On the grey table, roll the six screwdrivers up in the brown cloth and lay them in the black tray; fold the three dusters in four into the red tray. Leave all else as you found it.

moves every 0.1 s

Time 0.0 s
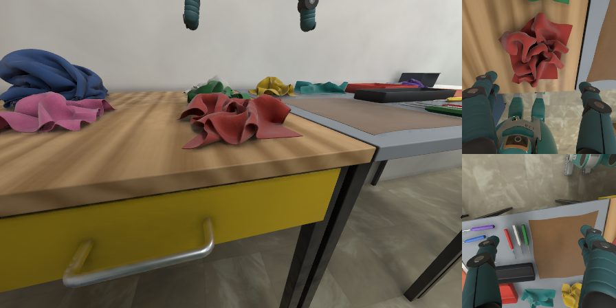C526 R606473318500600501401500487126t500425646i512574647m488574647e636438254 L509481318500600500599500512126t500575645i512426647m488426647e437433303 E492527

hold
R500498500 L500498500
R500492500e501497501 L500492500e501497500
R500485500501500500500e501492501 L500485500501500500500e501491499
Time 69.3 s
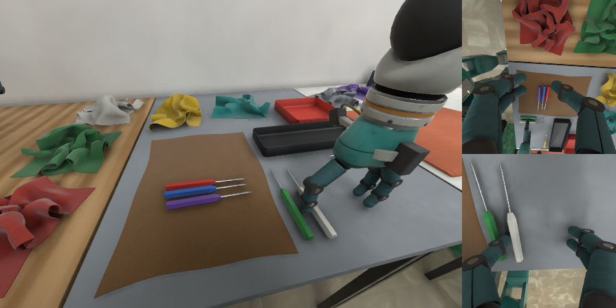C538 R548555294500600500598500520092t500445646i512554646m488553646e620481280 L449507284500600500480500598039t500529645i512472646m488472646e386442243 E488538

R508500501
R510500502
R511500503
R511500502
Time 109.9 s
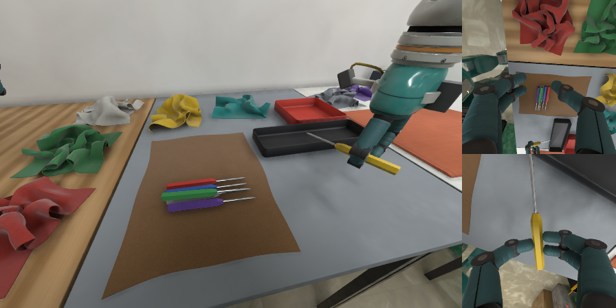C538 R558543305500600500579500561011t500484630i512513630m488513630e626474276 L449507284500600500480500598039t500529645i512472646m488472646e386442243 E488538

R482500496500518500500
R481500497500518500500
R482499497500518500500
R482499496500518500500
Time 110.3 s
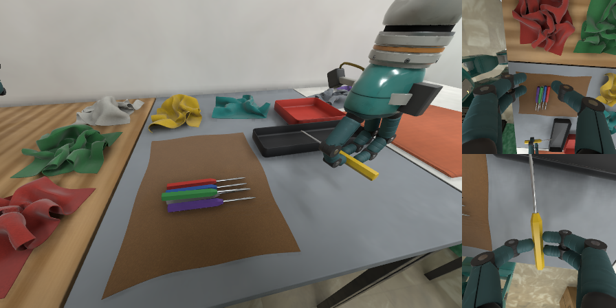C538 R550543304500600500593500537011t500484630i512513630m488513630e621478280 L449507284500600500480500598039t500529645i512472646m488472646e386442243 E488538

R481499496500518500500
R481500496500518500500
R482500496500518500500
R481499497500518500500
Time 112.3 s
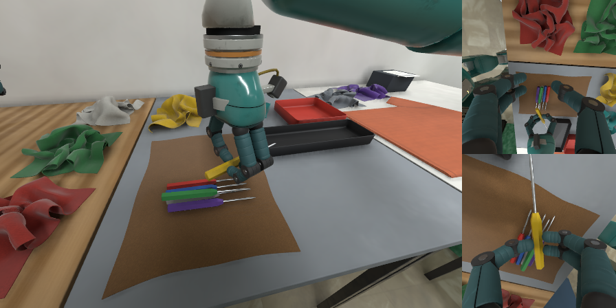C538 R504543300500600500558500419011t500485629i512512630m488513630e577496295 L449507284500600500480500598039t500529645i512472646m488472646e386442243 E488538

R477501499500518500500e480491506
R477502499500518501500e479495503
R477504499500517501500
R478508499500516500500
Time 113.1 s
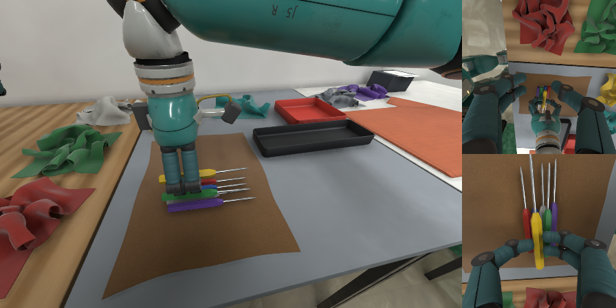C538 R486550299500600500517500402011t500485629i512512630m488513630e560497295 L449507284500600500480500598039t500529645i512472646m488472646e386442243 E488538

R499510500
R500506500
hold
hold
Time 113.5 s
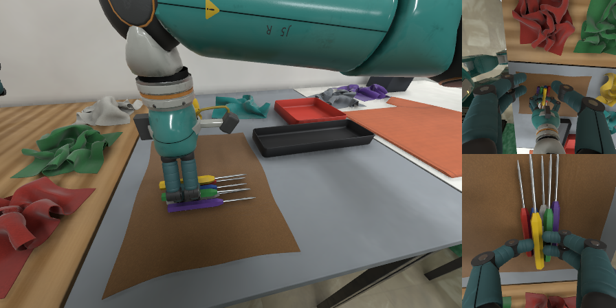C538 R485552299500600500517500402011t500485629i512512630m488513630e560499295 L449507284500600500480500598039t500529645i512472646m488472646e386442243 E488538

R500500500500501500500
Rt500501500i500499500m500499500
Rt500499500i500501500m500501500
Rt500498500i500502500m500502500
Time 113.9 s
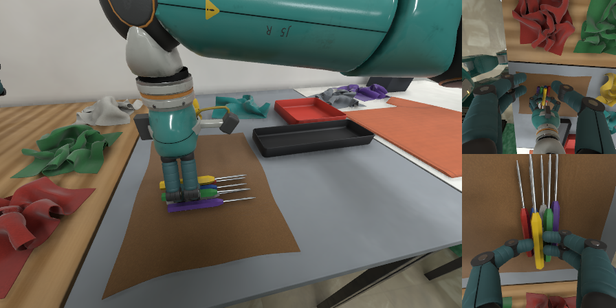C538 R485553299500600500517500401012t500484630i512513631m488513631e560499295 L449507284500600500480500598039t500529645i512472646m488472646e386442243 E488538

Rt500496500i500504500m500504500
Rt500495500i500506500m500505500
Rt500495500i500507500m500506500
Ri500505500
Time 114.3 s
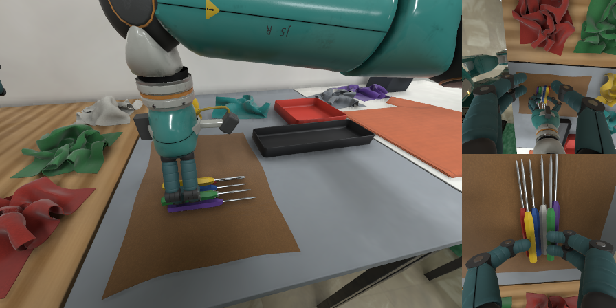C538 R485552299500600500517500401023t500479630i512519630m488519631e560499295 L449507284500600500480500598039t500529645i512472646m488472646e386442243 E488538

Rm500503500
hold
hold
hold
R501493500
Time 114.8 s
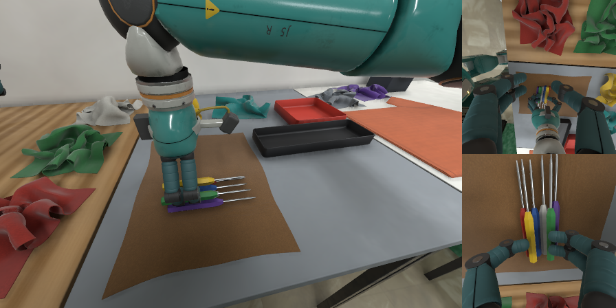C538 R485552299500600500517500401026t500478630i512521631m488521631e560499295 L449507284500600500480500598039t500529645i512472646m488472646e386442243 E488538

R502485500
R505480498
R510479495
R516481491500499500500e515488506
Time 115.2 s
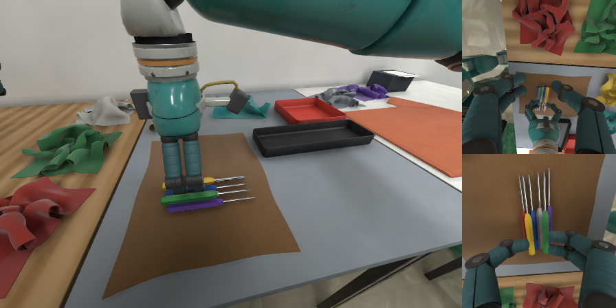C538 R488544298500600500517500401026t500478630i512521631m488521631e562495296 L449507284500600500480500598039t500529645i512472646m488472646e386442243 E488538

R520486488e520485507
R524490485500499500500e522490504
R526492483
R527494482500499500500e524495500
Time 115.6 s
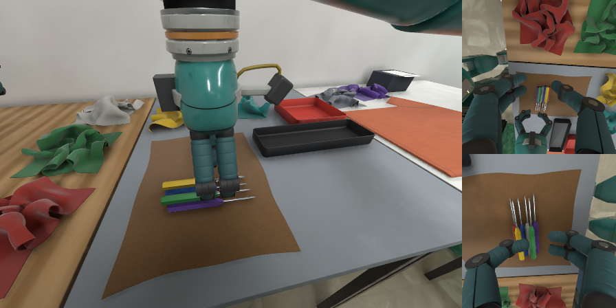C538 R499539291500600501518501402026t500478630i512521631m488521631e572491298 L449507284500600500480500598039t500529645i512472646m488472646e386442243 E488538

R526494482499498499500e524486502
R522495485e520487501
R517496489
R513498492
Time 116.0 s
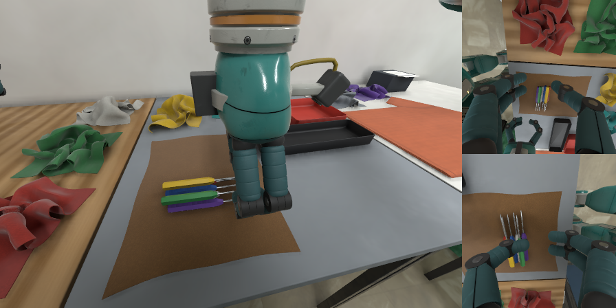C538 R508537285500600500520500402026t500478630i512521631m488521631e581487298 L449507284500600500480500598039t500529645i512472646m488472646e386442243 E488538

R509498494
R504498497500500500500
R501499499
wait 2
Rt500498502i500502502m500502502
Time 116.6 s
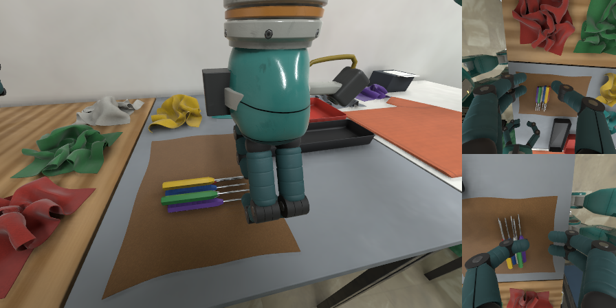C538 R510537284500600500520500402026t500478630i512521631m488521631e583487298 L449507284500600500480500598039t500529645i512472646m488472646e386442243 E488538

Rt500491509i500513511m500513511
Rt500469517i500532517m500532517
Rt500458515i500540514m500541514
Rt500461506i500535505m500535505
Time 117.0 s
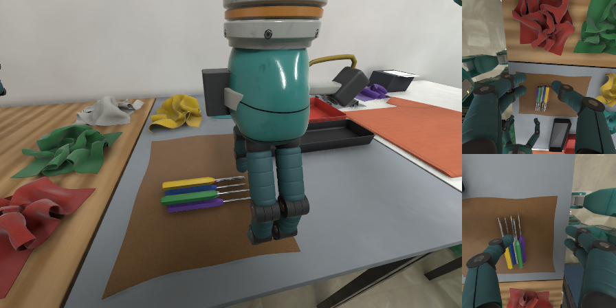C538 R510537284500600500520500402098t500442648i512556649m488557649e583487298 L449507284500600500480500598039t500529645i512472646m488472646e386442243 E488538

Rt500477499i500520500
Rt500489497i500513498m500512498
hold
hold
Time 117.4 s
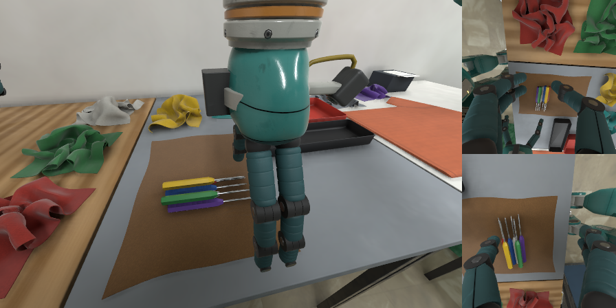C538 R510537284500600500520500402126t500426645i512574647m488573647e583487298 L449507284500600500480500598039t500529645i512472646m488472646e386442243 E488538

R500501500t500502500i500498500m500498500 L502502499t500502500i500499500m500499500
Rt500514500i500489500m500488500 L504505499
R501502499i500488500 L507508498
R501502499t500510499i500489499m500489499 L509509497
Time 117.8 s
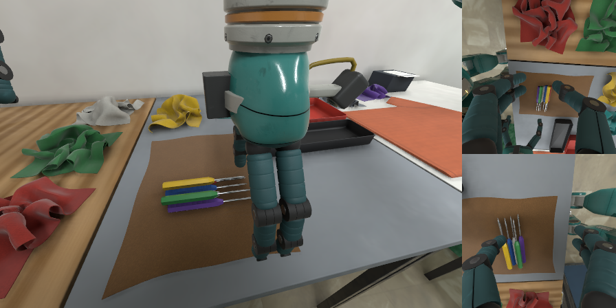C538 R510537284500600500520500402110t500437646i512564647m488563647e583487297 L450509283500600500480500598042t500530645i512472646m488472646e387443244 E488538

R501502500t500506500i500489500m500489500 L509510497
R501502500t500505500i500489500m500489500 L509510497
R501503499t500505500i500488500m500488500 L509510497
R501503499t500505500i500489500m500489500 L509510497
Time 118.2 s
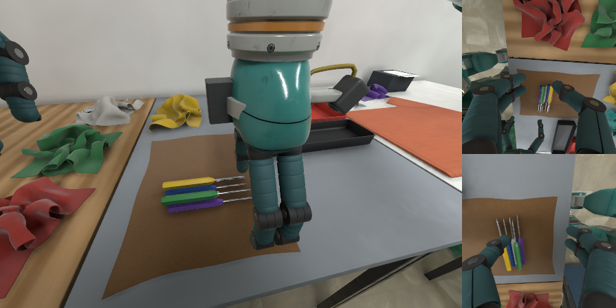C538 R510538283500600500520500402087t500445646i512549647m488549647e584488297 L455514282500600500480500598042t500530645i512472646m488472646e389445247 E488538

R501503499t500507500i500488500m500488500 L509510497
R501502500t500508500i500488500m500488500 L509510497
R501502500t500509500i500488500m500488500 L509510497
R501503499t500509500i500488500m500489500 L509510497
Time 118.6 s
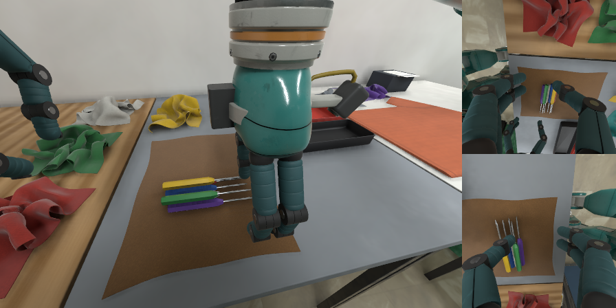C538 R511539283500600500520500402064t500454646i512535647m488535647e584488297 L459518281500600500480500598042t500530645i512472646m488472646e391448250 E488538

R501503499t500509500i500495500m500495500 L509510497
R501502499t500509500i500495500m500496500 L509511497
R501502500t500512500 L509511497
R501502500t500503499i500496499m500496499 L509510497
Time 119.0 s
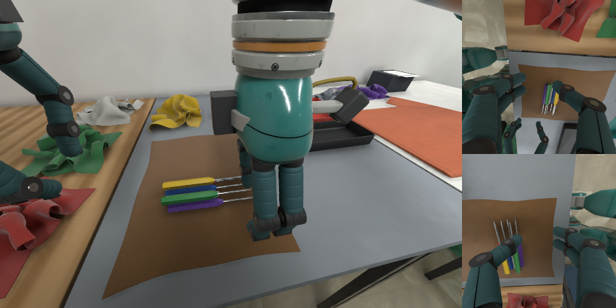C538 R511541283500600500520500402047t500466646i512529647m488530647e584489297 L463523279500600500480500598042t500530645i512472646m488472646e393451253 E488538

R501502499t500509498i500491498m500490498 L510510497
R501503499t500502500i500499500m500499500 L509510497
R501503500t500510499i500495499m500495499 L509510497
R501502500t500500501i500504501m500504501 L509510497
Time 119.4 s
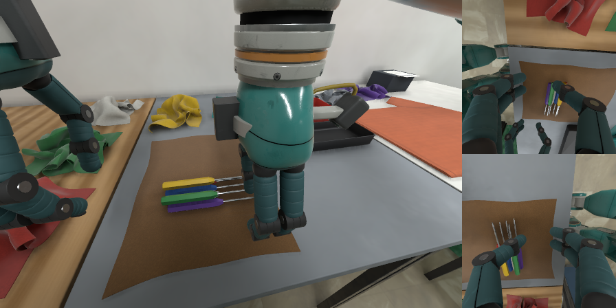C538 R512542283500600500520500402035t500472645i512525646m488525646e585490296 L467527278500600500480500598042t500530645i512472646m488472646e396454257 E488538

R501502499 L509510497
R501502499t500497501 L509510497
R501503499 L509510497
R501503499m500501500 L509510497e508504507
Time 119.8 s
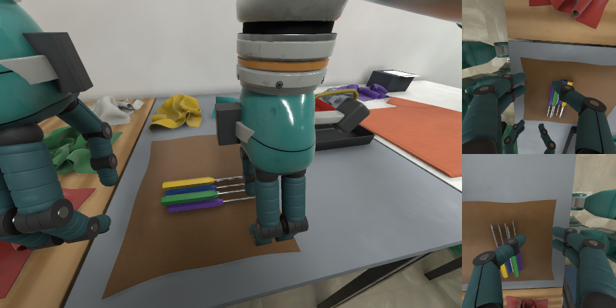C538 R512543282500600500520500402041t500470646i512528647m488528647e585490296 L471532277500600500480500598042t500530645i512472646m488472646e399457260 E488538

R501503499 L508511497
R501503499 L507511498
R501504499 L506513498
R501505499 L505513498
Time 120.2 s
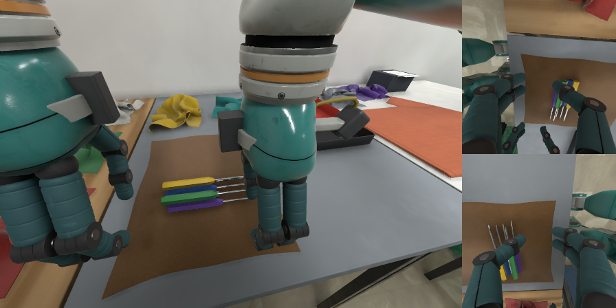C538 R512544282500600500520500402041t500470646i512528647m488529647e586491296 L474537276500600500480500598042t500530645i512472646m488472646e402460262 E488538

R500506499 L504513498
R500506499 L503513498
R501506499 L503513498
R501506499 L504514498
